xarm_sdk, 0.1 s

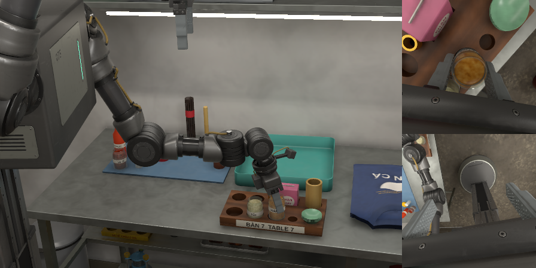R 385 33 656, 0 0 -100, 0 -100 0, 110. L 592 298 72, 25 6 -97, 24 -97 0, 47. Base. Camera 531 -1203 1004, -9 90 -42, 100 8 -5
right.set_servo_cartesian([385.3, 32.8, 656.5, 179.9, 0.0, 0.0])
right.set_gripper_position(850)
left.set_servo_cartesian([592.0, 298.4, 72.5, 179.8, -15.0, 14.1])
left.set_gripper_position(365)
base.move(0.0, 0.0, 0.0)

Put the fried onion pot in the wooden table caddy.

right.set_servo_cartesian([384.9, 32.7, 656.6, 180.0, 0.0, 0.0])
left.set_servo_cartesian([592.1, 298.5, 64.3, 179.8, -15.1, 14.1])
left.set_gripper_position(342)
base.move(0.2, 0.0, 0.0)
